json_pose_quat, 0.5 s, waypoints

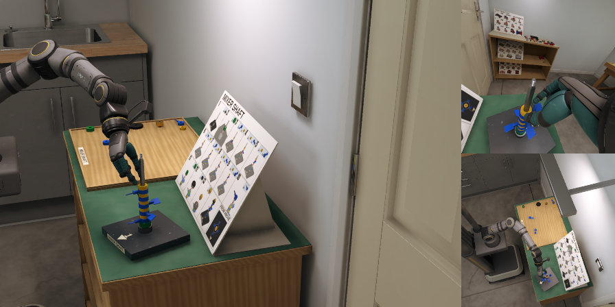R 437 -458 161, 41 -29 -86, -58 -81 0, 15, tips 13 18 105, 13 55 106, 6 37 57. Base. Camera 212 -1771 760, 30 87 -38, 94 -33 0
{"arm": {"position": [0.437, -0.458, 0.161], "rotation": [0.078, 0.919, -0.295, 0.248], "gripper": 0.015, "thumb": [0.013, 0.018, 0.105], "index": [0.013, 0.055, 0.106], "middle": [0.006, 0.037, 0.057]}, "base": [0.000, 0.000, 0.000]}

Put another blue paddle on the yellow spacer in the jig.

{"arm": {"position": [0.416, -0.357, 0.168], "rotation": [0.092, 0.903, -0.343, 0.241], "gripper": 0.032, "thumb": [0.013, 0.008, 0.105], "index": [0.013, 0.070, 0.106], "middle": [0.005, 0.037, 0.062]}}
